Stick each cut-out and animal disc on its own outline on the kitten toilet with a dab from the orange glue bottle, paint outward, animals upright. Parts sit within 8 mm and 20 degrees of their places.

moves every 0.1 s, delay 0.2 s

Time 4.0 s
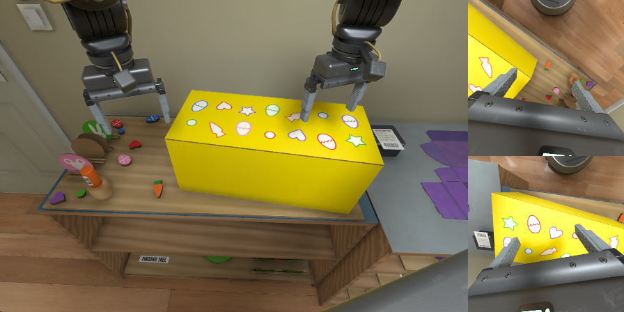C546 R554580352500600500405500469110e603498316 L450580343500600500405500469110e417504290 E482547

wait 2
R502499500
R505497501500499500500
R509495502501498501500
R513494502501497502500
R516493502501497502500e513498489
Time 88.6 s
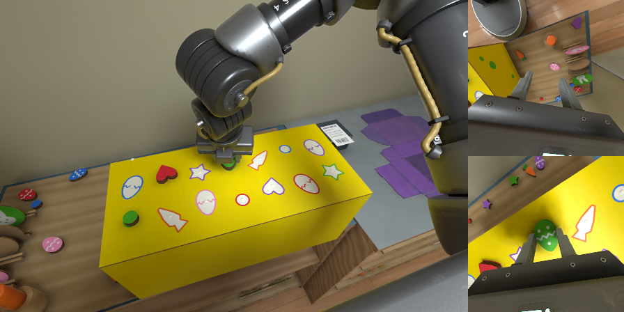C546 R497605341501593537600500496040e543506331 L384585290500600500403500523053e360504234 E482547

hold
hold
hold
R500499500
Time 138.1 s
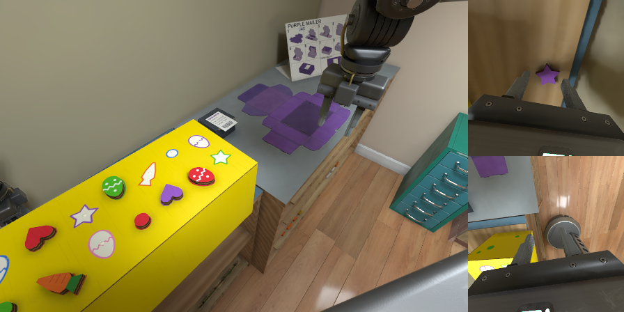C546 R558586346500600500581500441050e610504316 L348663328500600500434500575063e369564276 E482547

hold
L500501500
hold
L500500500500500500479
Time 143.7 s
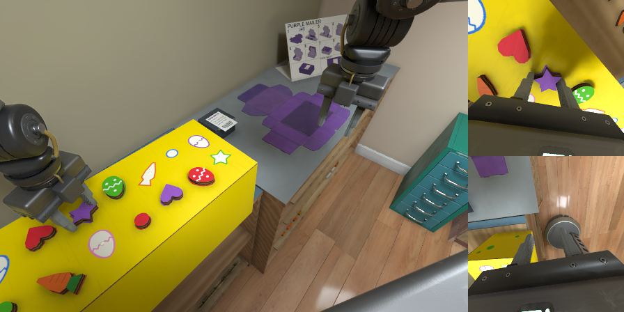C546 R557586346500600500581500441050e609504316 L425606303500600500528500596055e377513272 E482547

hold
L499493499
L496486500500499500491
L482479501500495500500
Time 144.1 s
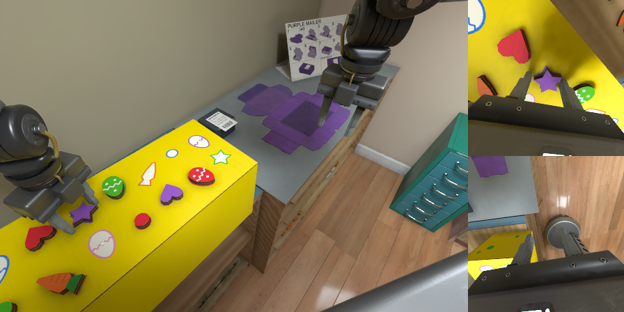C546 R557586346500600500581500441050e610504316 L424606303500600500528500596055e377513272 E482547

L463478503500490500500e482490472
L432485505500481500500e469498460
L407495505500473500500e463510456
L394501504500468500500e464516457
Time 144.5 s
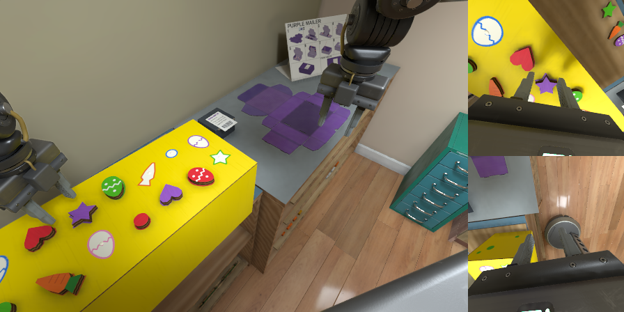C546 R557586346500600500581500441050e609504316 L410598305500600500515500599046e370510261 E482547

L394501502500468500500e472516465
L398500498500467501500e479514473
L406500494500468501500e486512481
L413500488500467502500e490511486
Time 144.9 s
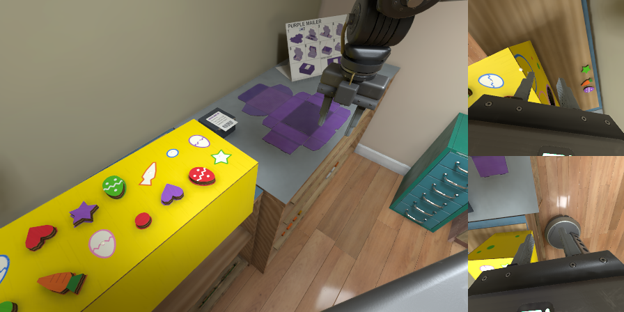C546 R558585346501600500581500441050e610504316 L368598306501600500470501595046e358516246 E482547

L417501482500467502500e491512490
L424505476500467502500e491513491
L431513470500467501500e490516491
L440529464500467501500e487523486
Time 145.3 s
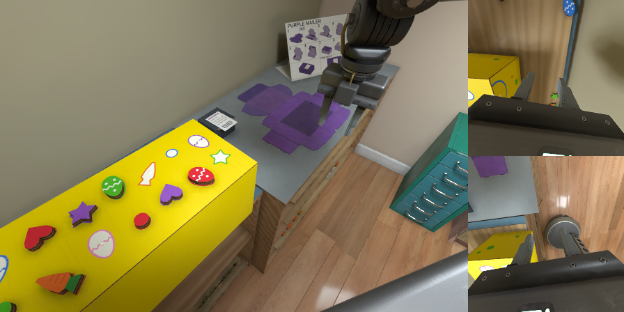C546 R557585346500600500581500441050e610504316 L334598299501600500431501572046e354521242 E482547

L447545458500467501500
L455556452499467501500
L461561447499467501500
L468563442500468501500
